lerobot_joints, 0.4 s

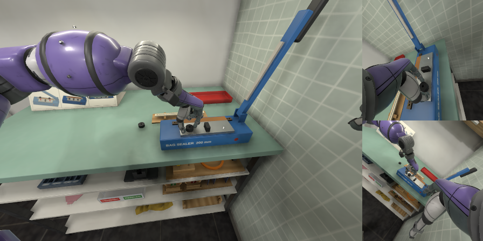R joints 63 145 13 132 -20 48 173, 338 -152 261, 0 0 -100, 80 60 0, 96, tips 15 -12 123, 21 106 124, 4 106 125, -13 107 122. L joints 147 57 -99 124 81 -60 38, 503 118 84, 0 1 -100, -83 55 1, 19, tips 15 -23 124, 16 -70 126, 6 -44 72, -10 -40 64. Torso joints 244. Base. Head 22 37. Camera 214 32 339, 74 30 -61, 37 -93 0
{"right_j1.pos": 63.2, "right_j2.pos": 145.1, "right_j3.pos": 12.7, "right_j4.pos": 132.1, "right_j5.pos": -19.7, "right_j6.pos": 48.0, "right_j7.pos": 172.6, "right_grip.pos": 100, "right_thumb_x.pos": 15.0, "right_thumb_y.pos": -12.0, "right_thumb_z.pos": 123.1, "right_index_x.pos": 21.1, "right_index_y.pos": 105.7, "right_index_z.pos": 124.2, "right_middle_x.pos": 4.0, "right_middle_y.pos": 106.3, "right_middle_z.pos": 125.3, "right_ring_x.pos": -12.5, "right_ring_y.pos": 106.7, "right_ring_z.pos": 121.6, "left_j1.pos": 147.0, "left_j2.pos": 56.8, "left_j3.pos": -99.2, "left_j4.pos": 123.9, "left_j5.pos": 80.9, "left_j6.pos": -60.4, "left_j7.pos": 38.3, "left_grip.pos": 19, "left_thumb_x.pos": 14.7, "left_thumb_y.pos": -23.1, "left_thumb_z.pos": 124.0, "left_index_x.pos": 15.7, "left_index_y.pos": -69.8, "left_index_z.pos": 125.6, "left_middle_x.pos": 6.4, "left_middle_y.pos": -43.5, "left_middle_z.pos": 71.7, "left_ring_x.pos": -10.4, "left_ring_y.pos": -39.8, "left_ring_z.pos": 63.8, "t1.pos": 243.6, "forward.pos": 0.0, "left.pos": 0.0, "turn_left.pos": 0.0, "pan.pos": 21.8, "tilt.pos": 37.3}

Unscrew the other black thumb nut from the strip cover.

{"right_j1.pos": 63.2, "right_j2.pos": 145.1, "right_j3.pos": 12.7, "right_j4.pos": 132.1, "right_j5.pos": -19.7, "right_j6.pos": 48.1, "right_j7.pos": 172.6, "right_grip.pos": 100, "right_thumb_x.pos": 14.9, "right_thumb_y.pos": -12.0, "right_thumb_z.pos": 123.1, "right_index_x.pos": 21.1, "right_index_y.pos": 105.6, "right_index_z.pos": 124.3, "right_middle_x.pos": 3.9, "right_middle_y.pos": 106.3, "right_middle_z.pos": 125.3, "right_ring_x.pos": -12.6, "right_ring_y.pos": 106.7, "right_ring_z.pos": 121.6, "left_j1.pos": 134.2, "left_j2.pos": 54.4, "left_j3.pos": -86.4, "left_j4.pos": 105.6, "left_j5.pos": 114.5, "left_j6.pos": -65.3, "left_j7.pos": -30.6, "left_grip.pos": 12, "left_thumb_x.pos": 14.8, "left_thumb_y.pos": -28.1, "left_thumb_z.pos": 124.2, "left_index_x.pos": 14.7, "left_index_y.pos": -65.0, "left_index_z.pos": 125.6, "left_middle_x.pos": 6.4, "left_middle_y.pos": -43.5, "left_middle_z.pos": 74.7, "left_ring_x.pos": -10.4, "left_ring_y.pos": -40.0, "left_ring_z.pos": 66.0, "t1.pos": 243.2, "forward.pos": 0.0, "left.pos": 0.0, "turn_left.pos": 0.0, "pan.pos": 21.8, "tilt.pos": 37.3}
